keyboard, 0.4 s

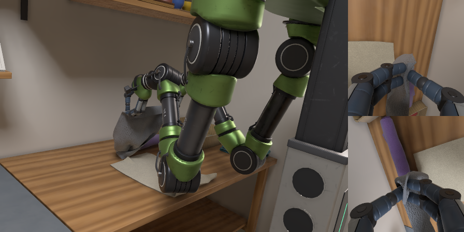R 3 272 1308, -38 86 34, 52 50 -69, 0, tips 0 -7 143, 12 9 145, -12 7 144. L -133 280 1158, -37 87 33, -64 -50 58, 1, tips 0 10 143, 12 -8 144, -12 -10 145. Base. Camera 533, 3 23 97, 99 -13 0

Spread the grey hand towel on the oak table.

R> a7 r23 w14 i2 e1 j2 L> a6 r28 w13 i3 q1 j3 x1
